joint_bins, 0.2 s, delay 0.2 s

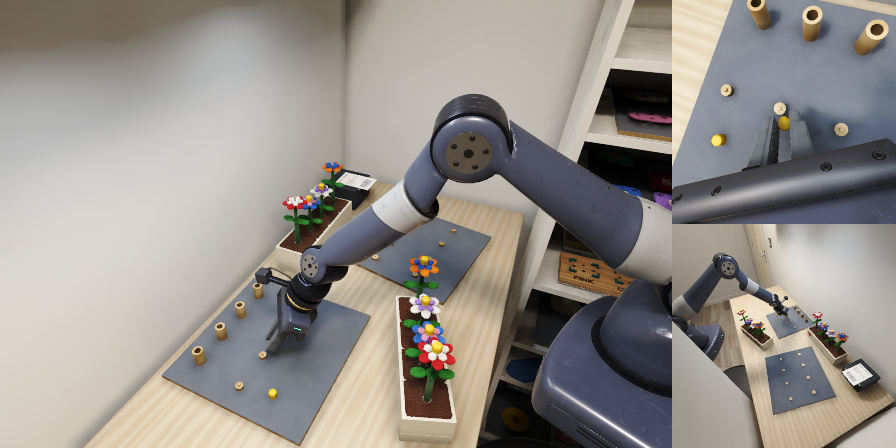R joints -31 70 67 38 19 -58, 590 370 51, 29 41 -87, 82 -57 1, 15. Torso joints 580. Base. Camera 86 654 733, 60 -56 -57, -68 -73 -1

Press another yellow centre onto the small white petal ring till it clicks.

139 117 127 108 136 153 12 128 128 128 128
